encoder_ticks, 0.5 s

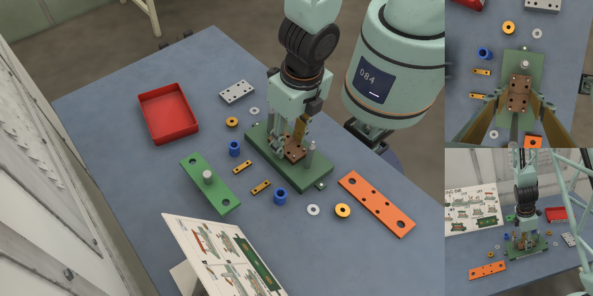R joints -3 40 143 4 -4 -91, 500 21 56, 1 0 -100, -100 1 -1, 57. Torso joints 220. Base. Camera 929 376 790, -31 -50 -81, -81 59 -6
2017,2504,3680,2096,2005,1012,57,220,0,0,2048

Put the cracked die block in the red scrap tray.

2017,2475,3680,2154,2035,953,44,220,0,0,2048
